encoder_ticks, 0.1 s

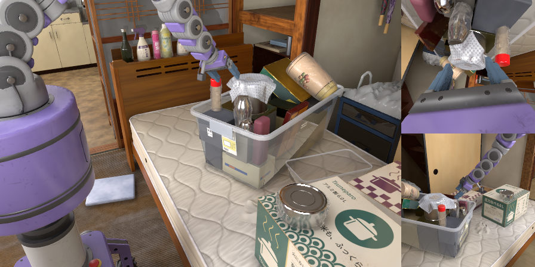R joints -12 19 3 23 -14 -4 -18, 730 132 451, 65 18 -73, -53 80 -27, 76. Torso joints 78. Base. Camera 127 -857 827, 38 79 -48, 89 -46 -4
1906,2260,2080,2310,1890,2008,1842,76,78,0,0,2048

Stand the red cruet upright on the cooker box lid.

1857,2265,2067,2294,1971,2040,1922,76,78,0,0,2048
